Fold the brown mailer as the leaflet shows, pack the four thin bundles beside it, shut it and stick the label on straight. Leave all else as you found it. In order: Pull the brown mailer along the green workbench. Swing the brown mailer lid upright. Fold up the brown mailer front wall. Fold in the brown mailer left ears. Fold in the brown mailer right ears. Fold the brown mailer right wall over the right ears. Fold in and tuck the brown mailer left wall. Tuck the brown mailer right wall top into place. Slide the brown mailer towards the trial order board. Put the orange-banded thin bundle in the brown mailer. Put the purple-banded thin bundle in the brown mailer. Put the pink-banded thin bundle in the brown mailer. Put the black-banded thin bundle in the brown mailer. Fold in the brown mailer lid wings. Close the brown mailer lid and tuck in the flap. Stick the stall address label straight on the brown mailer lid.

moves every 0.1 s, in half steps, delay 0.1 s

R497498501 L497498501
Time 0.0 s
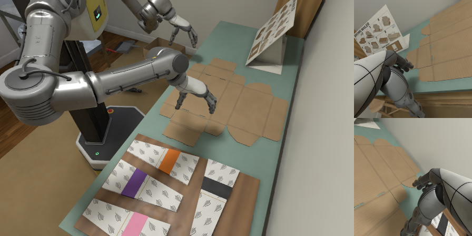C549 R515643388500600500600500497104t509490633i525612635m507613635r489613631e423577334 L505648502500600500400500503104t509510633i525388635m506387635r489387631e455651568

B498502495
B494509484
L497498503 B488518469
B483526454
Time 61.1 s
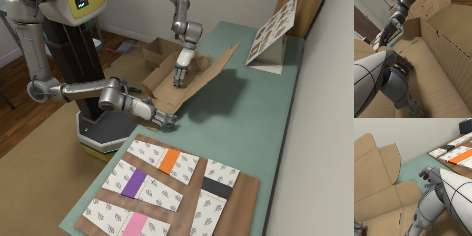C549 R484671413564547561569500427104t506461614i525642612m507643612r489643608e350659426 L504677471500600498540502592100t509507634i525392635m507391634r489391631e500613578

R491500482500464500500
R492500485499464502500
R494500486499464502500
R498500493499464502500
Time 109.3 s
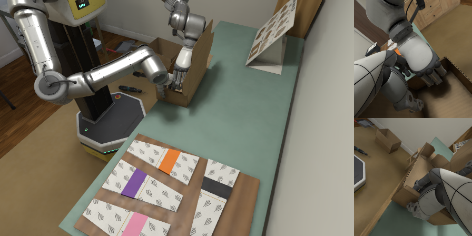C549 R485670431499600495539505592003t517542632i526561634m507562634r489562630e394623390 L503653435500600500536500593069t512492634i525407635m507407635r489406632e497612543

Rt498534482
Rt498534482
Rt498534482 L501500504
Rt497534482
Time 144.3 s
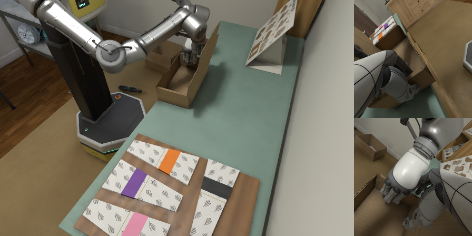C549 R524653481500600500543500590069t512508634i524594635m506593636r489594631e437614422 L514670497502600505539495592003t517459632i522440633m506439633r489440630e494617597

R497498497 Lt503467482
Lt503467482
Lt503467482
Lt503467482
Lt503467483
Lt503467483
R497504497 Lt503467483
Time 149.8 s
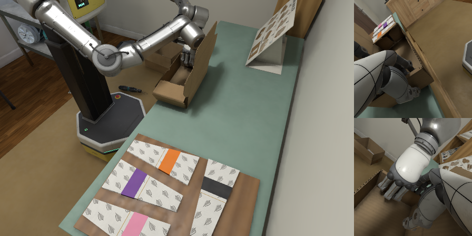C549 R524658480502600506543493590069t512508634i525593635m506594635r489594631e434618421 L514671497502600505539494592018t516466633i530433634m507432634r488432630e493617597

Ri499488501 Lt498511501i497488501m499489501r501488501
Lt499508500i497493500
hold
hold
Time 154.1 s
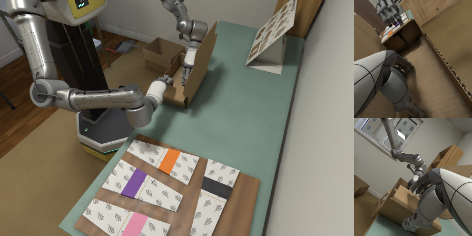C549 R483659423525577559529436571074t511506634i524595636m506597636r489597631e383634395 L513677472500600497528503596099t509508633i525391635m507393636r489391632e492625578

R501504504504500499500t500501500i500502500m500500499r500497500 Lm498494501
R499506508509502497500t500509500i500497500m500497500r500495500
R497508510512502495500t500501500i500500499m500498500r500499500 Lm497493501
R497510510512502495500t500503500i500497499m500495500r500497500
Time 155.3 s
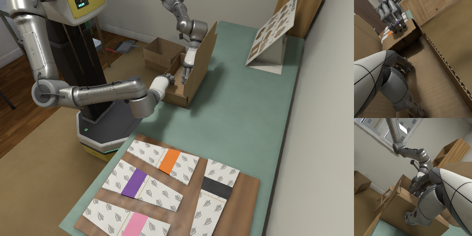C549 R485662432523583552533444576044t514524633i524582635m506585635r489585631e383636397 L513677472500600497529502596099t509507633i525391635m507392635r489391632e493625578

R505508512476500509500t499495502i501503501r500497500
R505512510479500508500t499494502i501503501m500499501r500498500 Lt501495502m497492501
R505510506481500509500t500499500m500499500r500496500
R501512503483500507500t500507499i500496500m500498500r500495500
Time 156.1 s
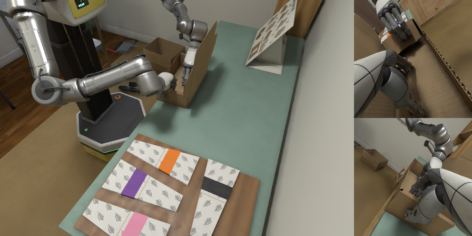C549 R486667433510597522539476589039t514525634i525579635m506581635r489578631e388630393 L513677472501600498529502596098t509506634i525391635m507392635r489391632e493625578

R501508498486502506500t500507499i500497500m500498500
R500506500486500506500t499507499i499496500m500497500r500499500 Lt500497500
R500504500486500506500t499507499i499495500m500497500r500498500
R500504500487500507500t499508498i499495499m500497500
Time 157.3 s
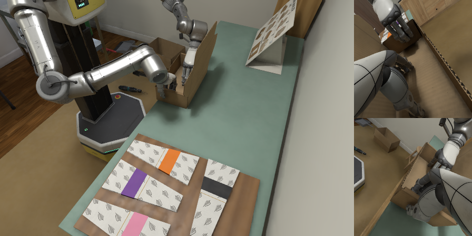C549 R485670431498600495541506591014t517538632i524566633m506570633r489569631e394625391 L513677472500600497529503596099t509506633i525391635m507392636r489391632e493625578

Rt498515495i500494499m500498500r500499500 Lt500497501m496491500
Rt498517494i500493498m500497499r500498500
Rt498518494i499493498m500497500
Rt497519493i499493497m500497499r500498500
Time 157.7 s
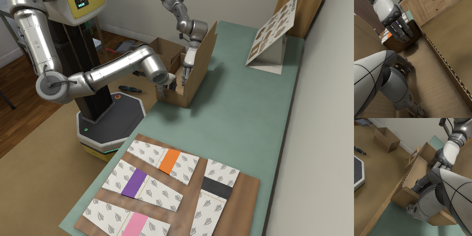C549 R485670431498600495541506591010t517539632i525563634m506567633r489567631e394625391 L513677472500600497529503596099t509506634i525391635m506391636r489391632e492625578

Rt497520493i499493498m500497500r500498500
Rt497521491i499492497m500497499r500498500 Lm498492500
R500500506500498500500t497522491m500497499
R501500504t497524490i499490496m500497499r500498500 Lm499494500
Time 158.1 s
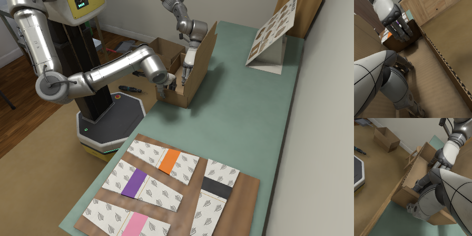C549 R485669431498600495541506591005t517541632i524561633m506563633r489565631e394625391 L513677472500600497528502596100t509507634i525391635m505389636r489391632e493625578

R499502504t497524490
R499502504t497525489i498489496m500496499
Rt497526488i498487495r500498500 Lm499496500
Rt497527487m500495498 Lm499497501
Rt497528487i498486495m500494498r500494498 Lt501496501m499498501
Rt497529486i497485494r500493497 Lm500498501
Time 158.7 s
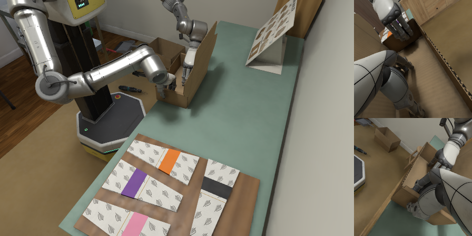C549 R485669430498600494541506591004t517542632i525561634m506562633r489562631e394625391 L513677472500600498528502596101t509507634i525391635m506388635r489391632e493625578

Rt497530486m500493498 Lm500499501
Rt497532484i497485493m500493497
R499510504t497533484i497484493r500495498 Lm500500502
R499514504t497534483
R499514504t497535482i497483493m499493497 Lm500501502
Rt497535482 Lm500502502
Rt496535482
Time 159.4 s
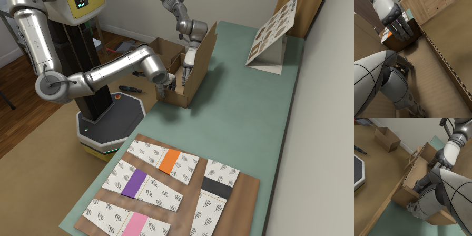C549 R485670431499600494540506591003t517542632i524561634m506561633r489562631e394625391 L513677472501600498528502596101t509507634i525391635m506388635r489391632e493625578

Rt496535482m500493496 Lm501503502
Rt496535482r500495498 L497520503
Rt495534482 L497508503t501495501m501504502
Rt495534482 L496494505
Rt505536481i498481491m499494498 L497482503m501504501
Rt504536481 L501466498t500501500m501503500
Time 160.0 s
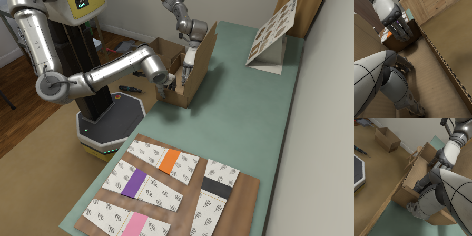C549 R485670430498600495540506591003t517542632i524561634m507561632r489561631e394625391 L513676472500600499528501596095t510503634i525391635m507391637r489391632e493625578

Rt504536481 L502442482502504501500t499503499m500500499
Rt504536481 L500426466500506500500t500501499i500502500m500498499r500501500
Rt505536481 L501424452500508500500t501496500i500505500m500502499r500505500
Rt505536480i496482491 L499432443502508501500t501492500i500508500m500506499r500508500
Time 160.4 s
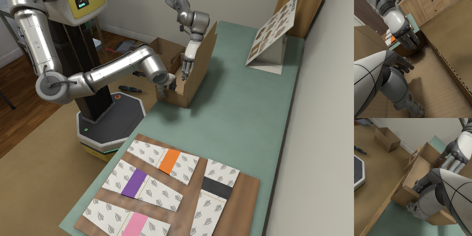C549 R485670430498600494540506591003t517542632i526560634m506561633r489561631e394625391 L513663467500600500531500595095t510504634i525393636m507392636r489392632e497619574

Rt505536480 L494444433500508500500t502490500i500510500m500509500r500510500
Rt505536480 L488458427500508500500t501495500i500509500m500510500r500510500
R499514504t504536481 L479476420t501497500i500504500m500505500r500504500
Rt504536481 L472492418t500497500i500503500m500505500r500503500
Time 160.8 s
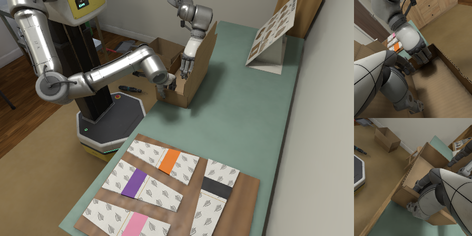C549 R485670430498600494540506591003t517542632i524561634m506562633r489561631e394625391 L511652452500600501537499593075t511495634i525405636m507402635r489404632e500612559

Rt504536481 L465506418t500495500m500501500
Rt504536481 L467514427t501485500i499508500m500504500
Rt504536481 L480512458t500499500i500500499m500501500
Rt504536481 L495504490t499503500i500499500m500501500
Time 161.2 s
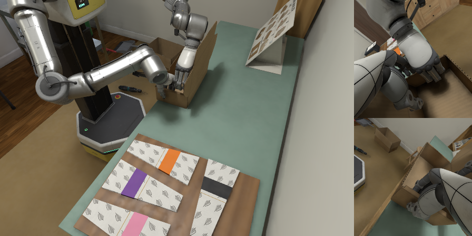C549 R485670430498600495540506591003t517542632i524561634m506562633r489561631e394625391 L504653435499600501537499593062t513485634i524410636m507406635r489405632e497611542

Rt504536481
Rt504536481
Rt504536481
Rt504536481
Rt504536481
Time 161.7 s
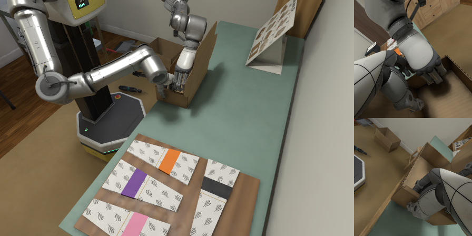C549 R485670430498600495540506591003t517542632i524561634m506562633r489562631e394625391 L504654434500600501536499593069t512491634i525407636m507406635r489405632e497611541

Rt504536481
Rt504536481 L501500504
Rt504536481 L502500507
Rt504536481
Rt504536481
Rt504536481
Rt504536481
Rt504536481 L499502502
Rt504536481 L499512502
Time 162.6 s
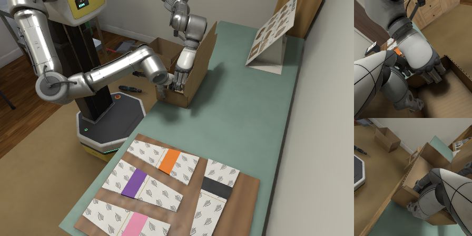C549 R485670430498600495540506591003t517542632i524561634m506562633r489562631e394625391 L504654435500600501536500593069t512491634i525407636m507406635r489405632e497611542

Rt504536481 L501520503
Rt504536481 L501520503
Rt504536481 L501520504
Rt504536481 L502526507
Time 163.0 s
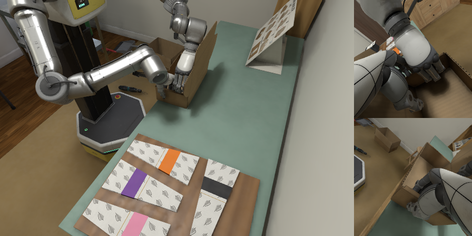C549 R485670430498600494540506591003t517542632i524561634m506562633r489562631e394625391 L504657435500600500537500593068t512491634i525407636m507407635r489405632e496613542

Rt504536481 L503534509i500499500
Rt504536481 L503542511
Rt504536481 L503546511507500498500
Rt504536481 Li500503501m499499502
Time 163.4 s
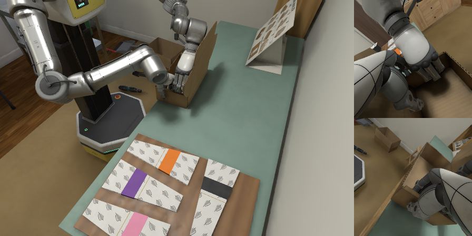C549 R485670431499600494540506591003t517542632i524561634m506562633r489562631e394625391 L504658435499600496537504593070t512491634i525404635m507406634r489405632e496615543

Rt504535481r500494498
Rt504535481i497480491m500492496 Li500506501m499499504
Rt504535481
Rt504535482r500493497 Li500507501m499499504
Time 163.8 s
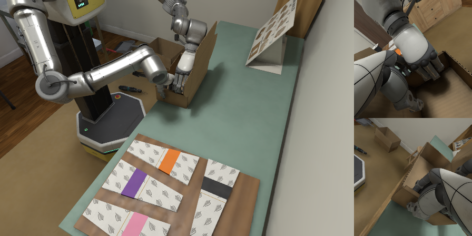C549 R485670430498600494540506591003t517542632i524561634m506562633r489562632e395625391 L504658435499600494537506593071t512492634i525403635m507407633r489405632e495615544

Rt504535482 Li500507501
Rt503530486i500483493m500494498r500494497 Li500508501m499498505
Rt502523490i501487495m500496498r500495498
Rt501515495i502492497m500499499r500497499 Li500509500m499497505
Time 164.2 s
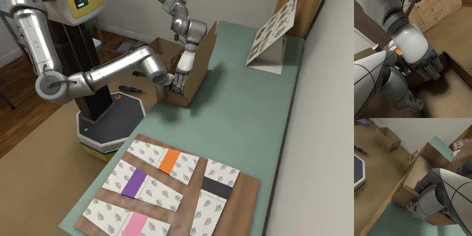C549 R485670430498600494540506591004t517542632i522562634m506562633r489562631e395625391 L504658435499600494537506593070t512492634i525404636m507407634r489405632e495616544

Rt500511497i501494498 Lm499496504
Rt500508498i500496499m499500500r500497499 Li500509500
Rt500507498i500498499r500498499 L503538509i500510500m499495504
Rt500506499m500501501 Li500511500m499494503
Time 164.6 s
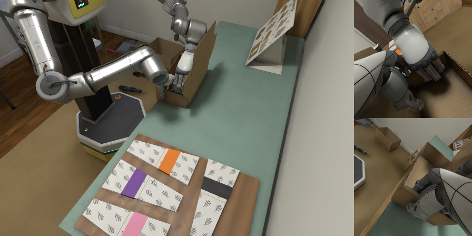C549 R485670431498600494540506591006t517540633i524562634m506563633r489562632e395625392 L504658435499600494537506593069t512492634i525404635m507408635r489405632e495616544

Rt500505499i500499500 Lm498494503
Rt500505499m501502501r500499500 Li500512500m498493503
Rt500505499i500499500r499500500
Rt500504499 Li500513500
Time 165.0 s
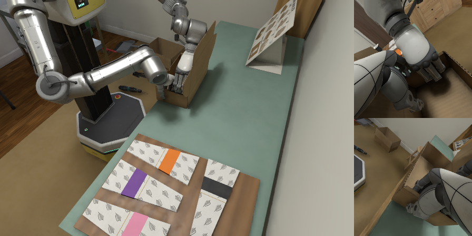C549 R485671431498600494540506591008t517539634i525562635m507565634r489562631e394625392 L504658435499600494537506593070t512492634i525403635m507408635r489405632e495616544

Rt500509497i500498499m500499500r500499500 L503528516t499503500i500510500m498488503r500497500
Rt501516494i499494498m500497499r501498499 L507500530t499507500i500506501m497483503r500494500
Rt502519493i499492497m499496499 L513478550513498498500t498510499i500504501m497480501r500491500
Rt501518494i498491497r500497499 L516468570509496499500i500498501m498484498
Rt501517494i498490497 L515474586504496499500i500490500m501500498
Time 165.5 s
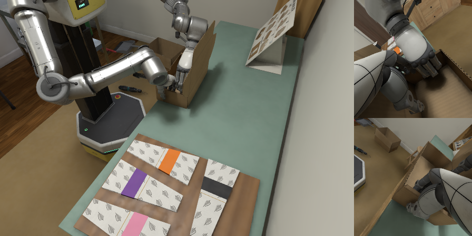C549 R485671430498600495540506591005t517541633i525562634m507563634r489562631e394625391 L506657440500600498536502593081t511498634i525408636m504392638r489399632e497615549

R497498503t501517493 L517496593503496499500t499504500i500487499m502504499r500495500
R497496503t501518493 L515520591504496501500t499505500i500489499m502504499r500495500
R499498502t501518493i499490496 L512544581504496501500
Rt501517493 L510564568502496501500
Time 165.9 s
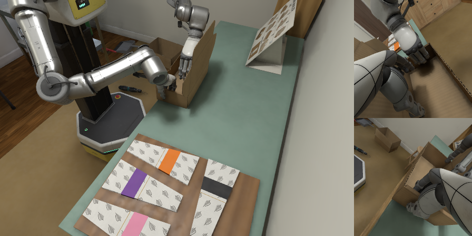C549 R485671431498600495540506591005t517542633i524562635m506563635r488563632e394625391 L510655459500600500533500594096t510505633i525394636m506391636r489393632e499616566

Rt501517493 L506578552500496500500
Rt501517493 L501576536
Rt501517493 L500554519
Rt501517493 L500532506
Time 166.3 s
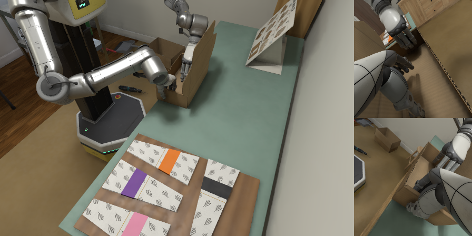C549 R485671431498600495540506591005t517542633i525562635m506563635r488563632e394625391 L512671471500600500530500595099t509507633i525392635m506391635r489391632e494622577

Rt501517493 L497526501
R498498499500502500500t501517493 L499520497
R499498496500504500500t501517493 L503510490500502500500
R501498490500506500500t501517493 L507506485502506501500
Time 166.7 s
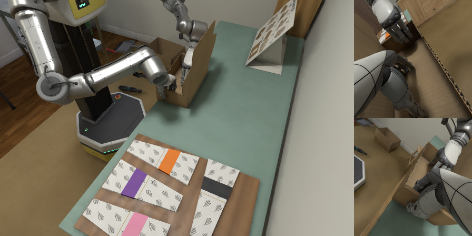C549 R485671431498600495541506591005t517542633i525562635m506563635r488563632e394625391 L512677471500600499531501595099t509507633i525392635m507392635r489391632e493625577

R502498488500506500500t501518493 L510506482503506499500m500500501
R501498490500506500500t501518493 L509506484503504499500
R500498494t501518493
Rt501518493 Lm498498502
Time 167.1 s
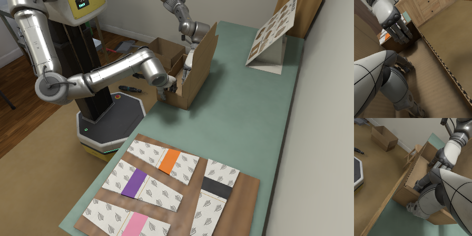C549 R485671428498600495545505589005t517542633i525562635m506563635r488563632e393625391 L514677468500600499534501594098t509507633i525392635m508393634r489391632e494624572

Rt501518493i498489496
Rt501518493
Rt501518493 Lm498498501
Rt501518493 Lm497498501
R497498501t501518493 Lm497497501
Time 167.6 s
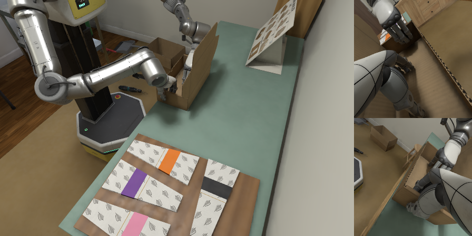C549 R486671428498600495545505589005t517542633i524562635m506563635r488563632e393625391 L514677467500600498535502594099t509507633i525392635m507392635r489391632e494623572

R497496501t501518493 L497506501504500499500
Rt501518493
Rt501518493
Rt501518493
Rt501518493m501498499
Rt500518493 Lm498497500 B504497500
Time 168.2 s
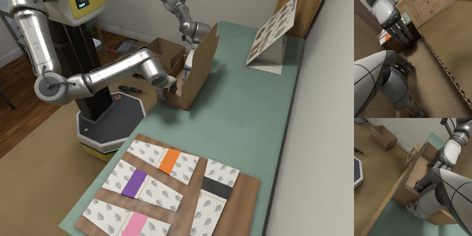C549 R485671428498600495545505589005t517541633i524562635m506563635r488563632e393625391 L514677467500600498535502594099t509507633i525392635m506392636r489391632e494623572

Rt500518493 B513491500
Rt500518493 B523485500
Rt500518493 B531479500
Rt500518493 L502508494m499499500 B539474500
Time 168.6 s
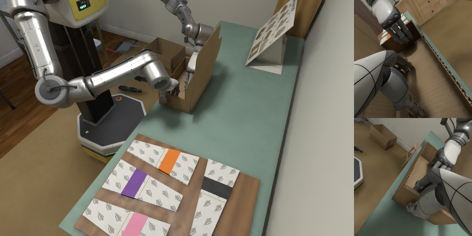C549 R489671421498600495545506589005t517541633i524562635m507563635r488563632e396625385 L518677460500600498535501594100t509507633i525392635m506390635r489391632e497623566

Rt500518493 B544470500
Rt500518493 B546469499
Rt500518493 Lm499499501 B546469499
Rt500518493 Lm499500501 B544470500
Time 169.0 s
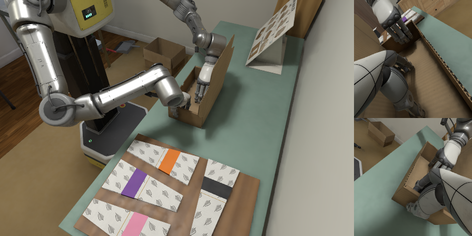C549 R501671400498600495545505589005t517541633i524562635m507563635r488563632e407625366 L530677439500600499535501594100t509507633i525392635m506390635r489391632e508623546

Rt500518493 B539473500
Rt500518493 B532478500
Rt500518493 B523485500
Rt500518493 B513492500
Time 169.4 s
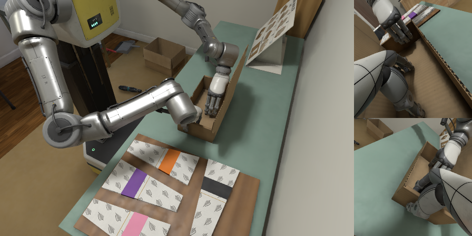C549 R511671383498600496545505589005t517541633i524562635m507563635r488563632e417625348 L539677422500600499535501594099t509507633i525392635m507391635r489391632e519623529

Rt500518493m499499500 Lm498499502
Rt500518493
Rt500518493
Rt500518493
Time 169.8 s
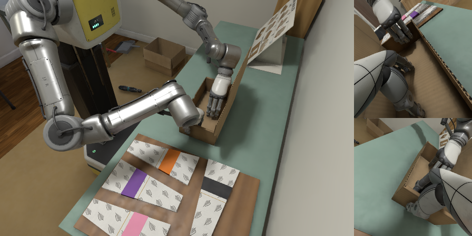C549 R511671382498600495545506589005t517541633i524562635m506564635r488563632e419625344 L540677421500600498535502594100t509507633i525392635m506390636r489391632e521623525

Rt500518493
Rt500518493 Lm498501500
Rt500518492
Rt500519492
Rt500519492 Lm499501501
Rt500518493
R499498502t500510497i499494498r500498499 L499498502500500500500m499502501
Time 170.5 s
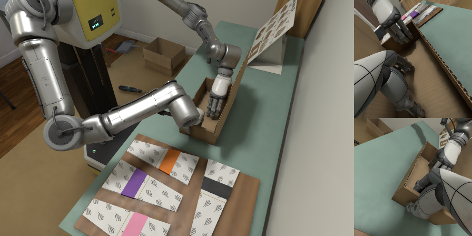C549 R512671381498600495545505589005t517541633i524562635m506564635r488563632e419625344 L541677420500600498535501594100t509507633i525392635m506390635r489391632e521623525

Rt500501500i500499500m500499500r500499500
Rt500499500i500501500m500501500r500501500
hold
Rt500500499i500501500m500502500r500502500 Lm500501500
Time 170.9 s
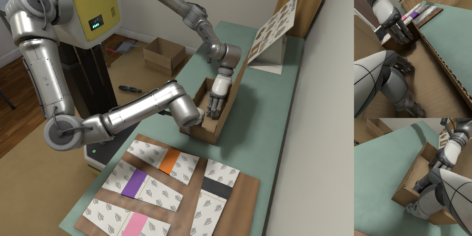C549 R512671381498600495545505589008t517539634i524563635m506564635r488564632e419625344 L541677421500600498535502594099t509507633i525392635m505391636r489391632e521623525

Ri500501500m500502500 L497500501
Rt499496500i500505500m500505500r500505500 Lm501501500
Rt498490500i500510500m500508500r500509500
Rt498486500i500512500m500511500r500511500
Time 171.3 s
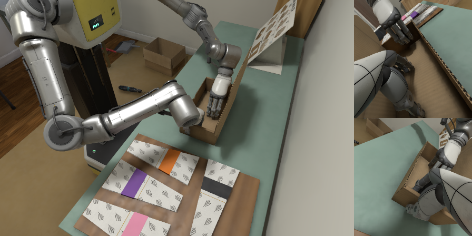C549 R512671381498600495545505589014t516537633i524566635m506568635r488567632e419625344 L541677420500600498535502594099t509507633i525392635m505392636r489391632e521623525

Rt498487500i500512500m500511500r500511500
Rt498488500i500511500m500511500r500511499 Lm501500500
hold
hold
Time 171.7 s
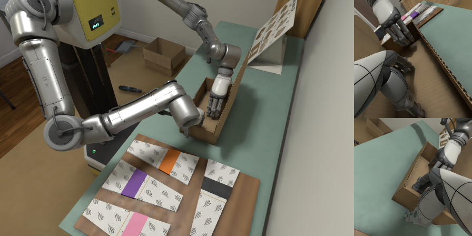C549 R512671381498600495545505589044t514521633i524581635m506582635r488581631e419625344 L541677421500600498535502594099t509507633i525392635m506392636r489391632e521624525

Lm501500500
hold
hold
R498482499503500499500t499497500i500503500m500503500r500503500
R499444497508498496500t499493500i500507500m500506500r500507500
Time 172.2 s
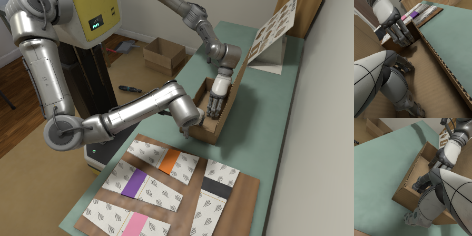C549 R512670381498600495545505589050t513518633i524584635m506584635r488584631e419625344 L541677421500600498535502594099t509507633i525392635m507391635r489391632e521624525

R498418493510496495500t499497500i500503500m500503500r500503500
R494416486512498495500t499495500i500504500m500504500r500504500
R485426474509498497500t499494500i500506500m500506500r500506500 L497490501
R474440456t498491500i500509500m500509500r500510500 L497472501
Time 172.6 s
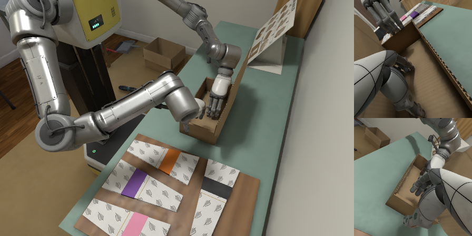C549 R511654379502600503544497590061t512512634i524589635m506589635r488590631e418620340 L541677421500600498535502594099t509507633i525392635m507391635r489391632e521624525

R462460446t498490500i500511500m500511500r500511500 L499446504
R449482442t498489500i500511500m500511500r500511500 L499420508
R439498441497498501500t498489500i500511500m500511500r500510500 L501408517502498501500t500502500i500497500m499497500r500497500
R432510443497496503500t498489499m500511500r500511500 L505408525500496500500
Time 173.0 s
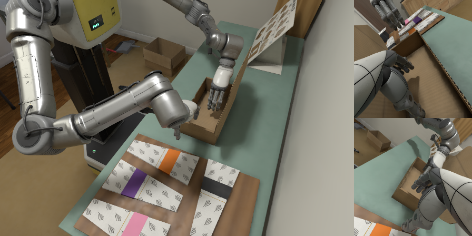C549 R502648367502600503543496590087t510499634i524603635m506603635r488604631e409614334 L541663422500600498535501594099t509507633i525392635m507391635r489391632e523619527

R431516445497498503500t499490498i500509498m500510499r500510499 L511418539495498503500
R431518445495498503500i500506499 L519432559490498505500
R444514457495498503500 L526446576487496507500
R473504481t500499500 L532456586483496507500
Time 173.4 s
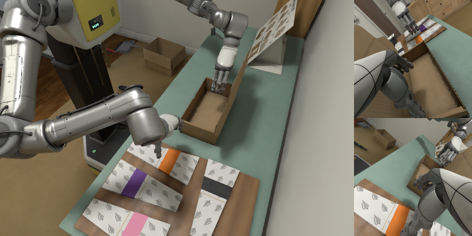C549 R487651354501600500541499591104t509488632i525614634m506614634r488615630e394611330 L544647431499600494533506594104t509509633i525389635m506389635r489388632e526612536

L532462592481498507500t500502499i500498499m500498499r500498499
L533464594481498507500
R499500502499500502500 L534464592481496509500
L531466594478496510500t500501500i500497499
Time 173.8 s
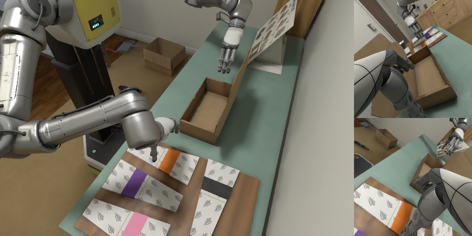C549 R485651353501600500541500591104t508488632i525614634m506614634r488615630e391610330 L551638450495598479530521593104t509510633i525391636m506387635r489387631e522609556

R497498501 L531468596476496509500
L531470596474496509500
L526478577479498506500
L513490540
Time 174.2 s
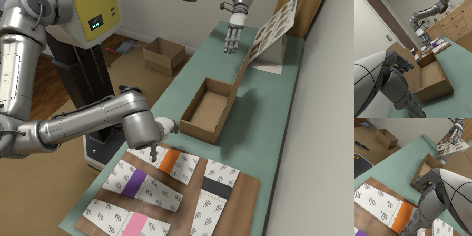C549 R485651353500600500541500591104t508488632i525614634m506614634r488615630e392610330 L557631469490592462525540588104t509511633i525389635m506387634r489386631e514608571

L503498509497500501500
L500500500
hold
hold
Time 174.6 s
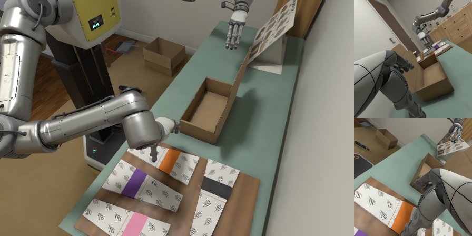C549 R485652353500600500541500591104t508488632i525614634m506614634r488615630e392610330 L559630472489591459525542587104t509511633i525389635m506387634r489386631e512609574

hold
R497498503 L496498501
L496498501
hold
